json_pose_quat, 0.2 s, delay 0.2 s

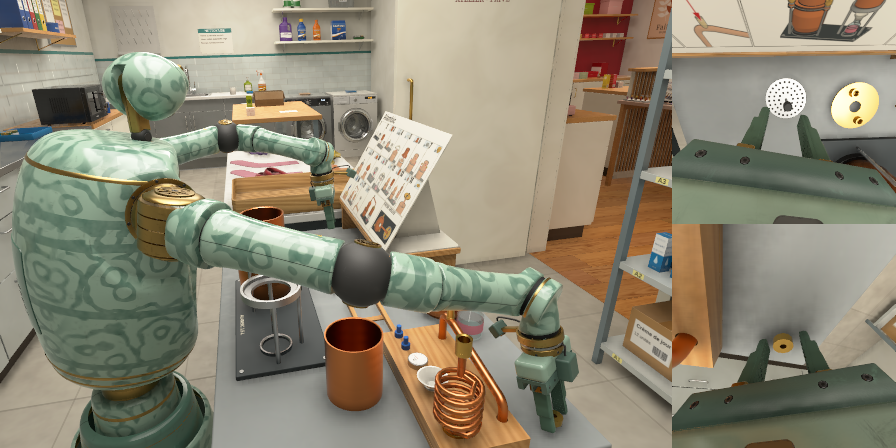R 566 -650 18, 6 -28 -96, 98 21 0, 43. L 608 97 120, 12 -8 -99, -57 -82 0, 40. Base. Camera -23 -925 582, 50 79 -36, 84 -54 -3
{"right": {"position": [0.566, -0.650, 0.018], "rotation": [0.114, 0.622, 0.769, -0.093], "gripper": 0.043}, "left": {"position": [0.608, 0.097, 0.120], "rotation": [0.021, 0.952, -0.298, 0.070], "gripper": 0.040}, "base": [0.000, 0.000, 0.000]}

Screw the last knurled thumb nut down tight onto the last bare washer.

{"right": {"position": [0.566, -0.650, 0.017], "rotation": [0.114, 0.623, 0.768, -0.093], "gripper": 0.003}, "left": {"position": [0.608, 0.098, 0.120]}}
